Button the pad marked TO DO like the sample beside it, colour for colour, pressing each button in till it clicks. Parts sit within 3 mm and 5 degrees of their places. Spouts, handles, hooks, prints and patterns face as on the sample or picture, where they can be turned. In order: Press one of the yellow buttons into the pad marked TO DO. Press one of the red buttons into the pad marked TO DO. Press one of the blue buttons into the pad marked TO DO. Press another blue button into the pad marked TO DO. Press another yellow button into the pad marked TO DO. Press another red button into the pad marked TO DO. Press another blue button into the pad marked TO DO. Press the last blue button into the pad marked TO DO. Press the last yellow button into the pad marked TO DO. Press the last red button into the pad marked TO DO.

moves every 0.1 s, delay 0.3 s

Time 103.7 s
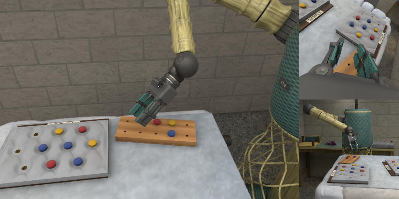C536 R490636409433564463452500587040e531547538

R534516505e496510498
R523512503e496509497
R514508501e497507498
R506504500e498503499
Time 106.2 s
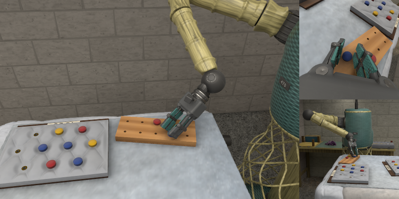C536 R515656413434565461449499586029e526561537

hold
R500494500
R499488500e504493504
R495478499e507485506
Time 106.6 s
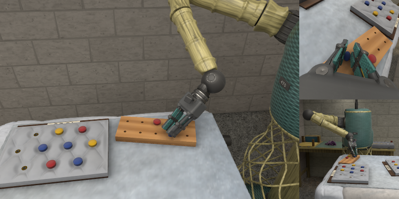C536 R515656413434565461449499586019e526561537

R488470500500501500500e510477507
R474468500e512473508
R462471499500502500500e511477507
R453478499500502500500e508484505
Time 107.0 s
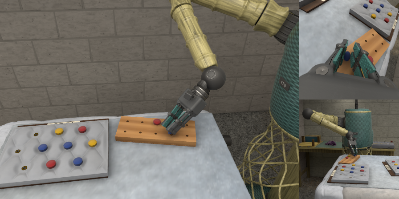C536 R514650413434565461449500586019e528557538

R448485499500503500500e504491501
R445491499500503500500e500497498
R445494499500503500500
R446497499499503500500
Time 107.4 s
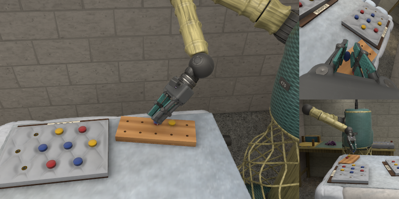C536 R499638412434565463451499587019e532547541

R446498499500503501500e494503490
R445500500500503501500e493506488
R445501500500504500500e492505485
R446501499500504500500e491506483
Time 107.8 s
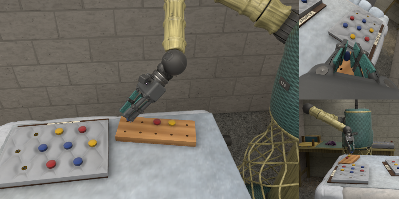C536 R475635412432565466455500589019e532545538

R446500499500503501500e491506481
R446502499500503501500e491507479
R445502500500504501500e490509477
R445503499500504501500e489511475
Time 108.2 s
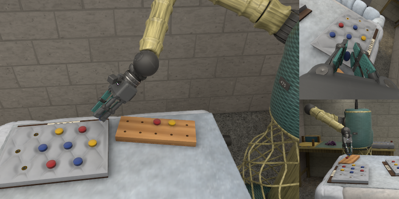C536 R450635412431565470460500592019e528547532

R446504499500503500500e488513472
R447506499500503500500e489516473
R447508499500503501500e488520470
R447513499500503501500e488524468
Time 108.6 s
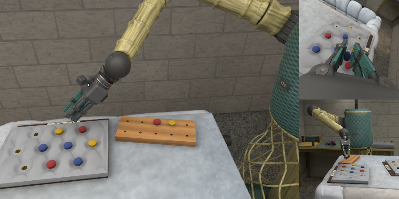C536 R429635412429565473464500593019e524551521

R449515499500503501500e488528467
R456516499e490529470
R465515500500501501500e492528475
R477512500e495521482
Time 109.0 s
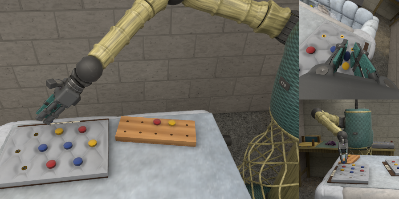C536 R402638411428565476469501595019e519559508

R488509500e496514489
R495504500501501500500
hold
R501501499
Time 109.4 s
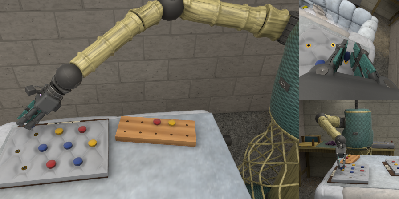C536 R387643411428565477470501596019e516570497

hold
hold
hold
R503502501
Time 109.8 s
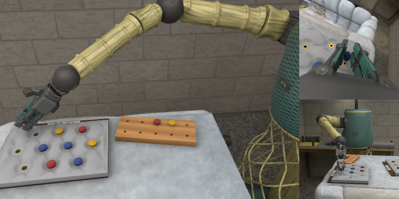C536 R384645411427565478471500596019e515572496

R506505503500500501500
R507508504
R507510504
R504512502
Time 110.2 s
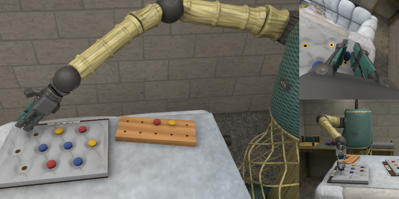C536 R385646411427565478471500596019e515571496

R502514501e499509502
R500514500
R500511500
R500507499
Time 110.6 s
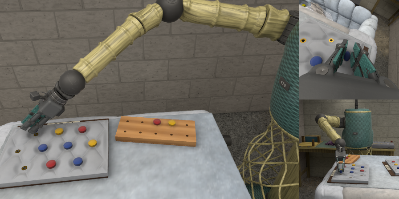C536 R387650412427564478471500596019e516571498

R500505499
hold
hold
R500508499
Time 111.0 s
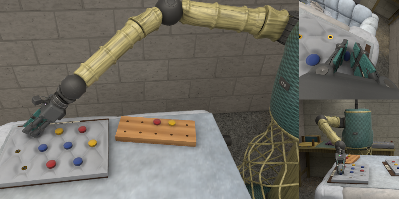C536 R388654413427564478471500596019e515574498

R500511499
R499512499
R499510498
R499505498
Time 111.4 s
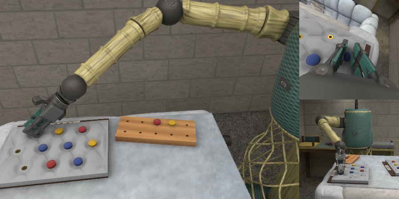C536 R388655413426564478471500596019e515574498

R499499498
R499497498
hold
hold
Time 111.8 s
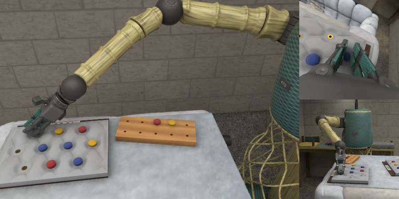C536 R388655413427564478471499596019e515574497

R499499498
R499500498499500500515e500504502
hold
hold
hold
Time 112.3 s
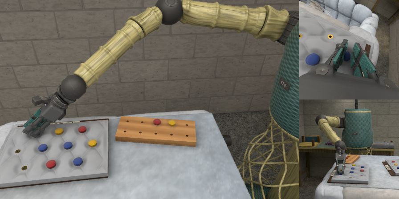C536 R388655413427565478471500596019e515574497

R500500500
R500496500
R502489500500500500506
R506478501
R513469502e504477513
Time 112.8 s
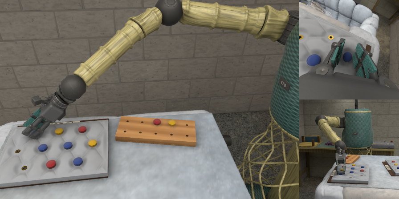C536 R387654412427564478471500596034e515575498

R526467503500499500500e508470524
R538470504500498500500e511466531
R547477505501498500500e513469534
R552486505e513475534
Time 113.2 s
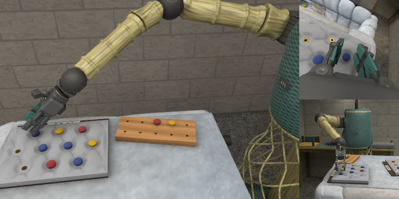C536 R390646413427564478471500596040e516568501

R554492505500498499500e513480534
R554495506500497499500e513484533
R555498506500497499500e513488531
R555498505e513489529
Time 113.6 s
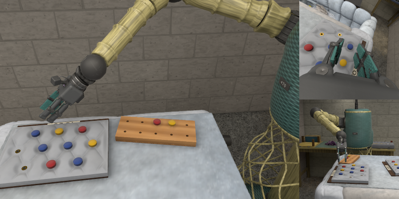C536 R410636415427564477469500595040e521555515

R555500505500498499500e512492527
R555500505500497500500e512493526
R555501506500497500500e512495525
R555501506500497499500e511497522
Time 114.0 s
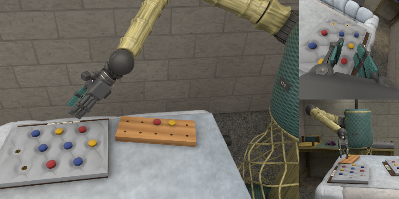C536 R434634418428564474466500594040e527549530

R555501505e511496522
R555502505501498499500e510497518
R554503505501497500500e509499517
R554504505e507501516
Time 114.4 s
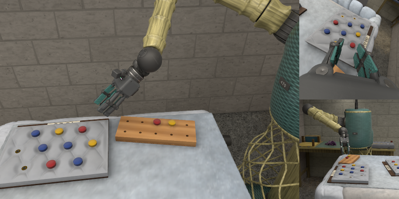C536 R458634421429564471462500593040e532547541

R554506506500498499500e506502513
R554509506500498499500e505504511
R553512505500498500500e502507508
R551515504500498500500e498510504
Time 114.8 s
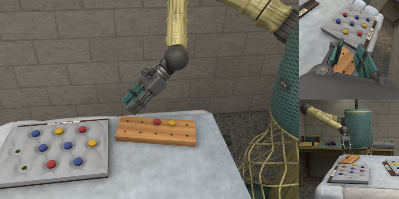C536 R482635424430564469459500591040e536546549

R544516504e496512501
R535516503501499499500e495513499
R523513502e495510498
R514508501
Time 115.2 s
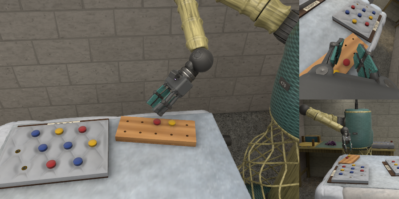C536 R505640426431564466456500590040e537549552

R507504500
hold
hold
hold
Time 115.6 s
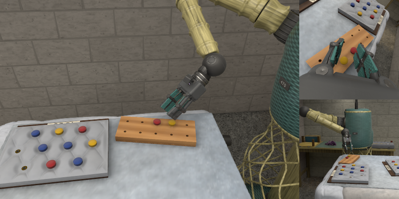C536 R516645428431564466456500590040e535553552

hold
R501507500
R501514499
R501518499
R501518499
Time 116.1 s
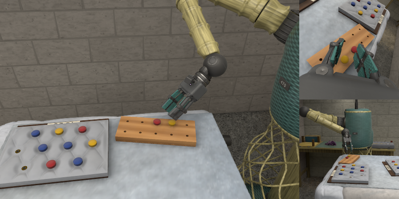C536 R516645428432565466456500590040e535554552

R501514500
R501510500e497512501
R501506500e498509502
R500504500e499504501
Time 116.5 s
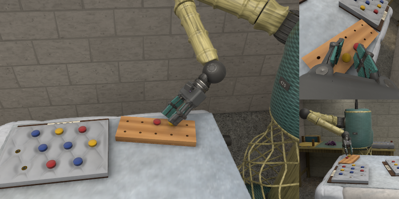C536 R517653427432565466456500590040e533558550

Re500501500
hold
hold
R501500500500500500460
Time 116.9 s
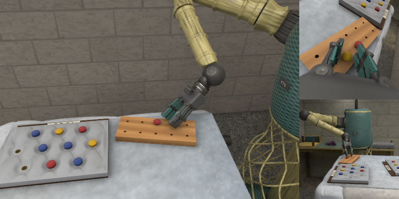C536 R517656428432565466456500590040e532562550

hold
R500500499
hold
hold
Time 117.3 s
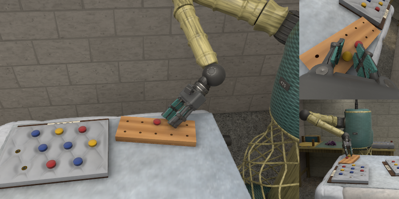C536 R517656428432565466456500590030e532562550

hold
R500494500
R499488499
R496479498
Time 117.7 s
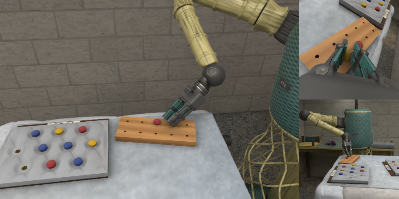C536 R517656427432565466456500590019e532562550

R490472495
R478468490e508475500
R467470485e505478496
R459477482e501482490
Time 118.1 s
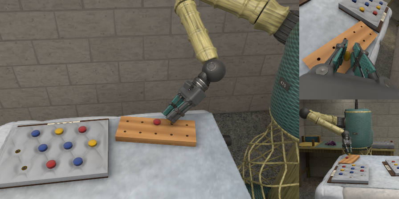C536 R516651427431564466456500590019e533557550

R454484480e497488485
R452490479e493494482
R452493479e491497480
R452496479e490500477
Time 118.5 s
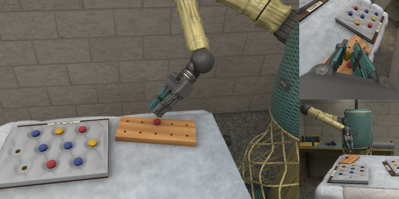C536 R500638420432565466456500590019e535547548

R452498478499501500500e489502476
R452499478e489503474
R451500479e489504473
R451500479e489505472
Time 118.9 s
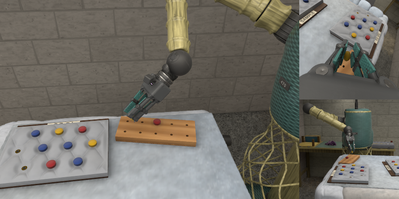C536 R479635411432565467456500590019e532545538

R451500479e489505471
R452501479e489507470
R452501479e489509468
R452502479e489510466
